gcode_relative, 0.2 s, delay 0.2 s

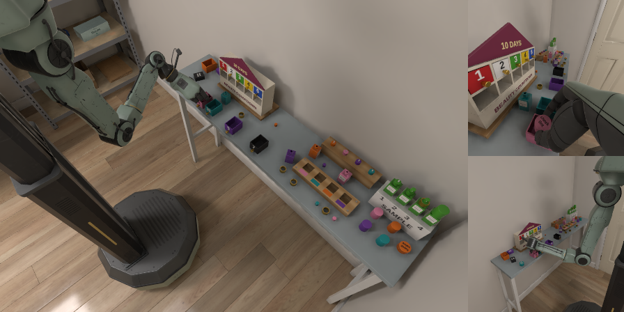R 562 89 56, 50 1 -87, 2 -100 0, 20, tips 20 29 149, 20 82 150, 8 54 76, -14 52 67. Base. Camera 72 -767 1008, 34 44 -83, 77 -63 -2

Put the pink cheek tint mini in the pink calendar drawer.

G91 G1 X0.0 Y0.0 Z-0.6 A0.0 B0.0 C0.0 S20.6
M100 (thumb) -0.5 -6.1 0.9
M100 (index) -0.5 5.5 1.0
